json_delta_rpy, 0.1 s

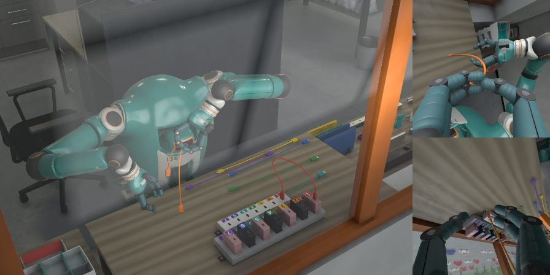R 410 -245 183, 9 41 -91, -75 63 21, 46, tips 0 -32 146, 12 31 146, -12 31 146. L 391 -123 333, 0 -70 -71, -31 -68 67, 0, tips 0 7 130, 12 -4 131, -12 -3 130. Base. Camera 1543 -706 1233, -72 42 -55, 53 85 -4

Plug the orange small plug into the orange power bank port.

{"base": {"forward": -0.8, "left": 8.9, "turn_left": 0.0}}
